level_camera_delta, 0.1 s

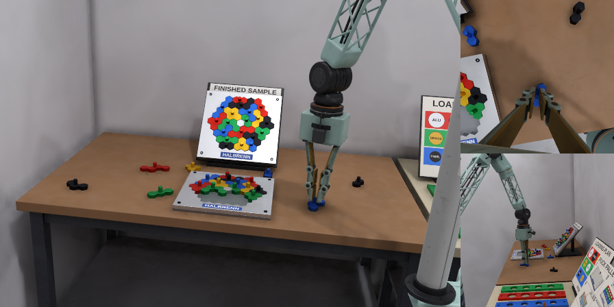R 280 569 1290, 0 100 0, 90 0 -44, 11. Base. Camera 609, 2 34 94, 100 -5 0

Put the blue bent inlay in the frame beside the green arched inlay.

R500491500500500500489 B500500500
